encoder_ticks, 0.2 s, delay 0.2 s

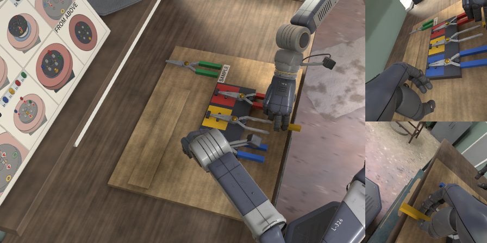R joints 50 91 -106 119 102 -42 -32, 328 -60 47, 0 0 -100, -1 100 0, 9, tips 15 34 125, 24 58 126, 6 58 126, -10 43 56, -22 42 51. L joints 58 84 -86 100 98 -60 -22, 477 159 101, -1 0 -100, -50 87 0, 21, tips 15 -29 124, 24 -64 125, 6 -65 126, -10 -41 66, -21 -39 60. Torso joints 496. Base. Camera 267 815 1094, 24 -59 -77, -95 -32 -5
2620,3084,845,3399,3211,1568,1684,9,15,34,125,24,58,126,6,58,126,-10,43,56,-22,42,51,2714,3003,1066,3183,3162,1365,1797,21,15,-29,124,24,-64,125,6,-65,126,-10,-41,66,-21,-39,60,496,0,0,2048

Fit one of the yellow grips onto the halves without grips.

2620,3087,845,3396,3204,1573,1706,0,17,50,120,22,49,123,6,51,123,-10,43,56,-22,42,51,2714,3003,1066,3183,3162,1365,1797,21,15,-29,124,24,-64,125,6,-64,126,-10,-41,65,-21,-39,60,496,0,0,2048
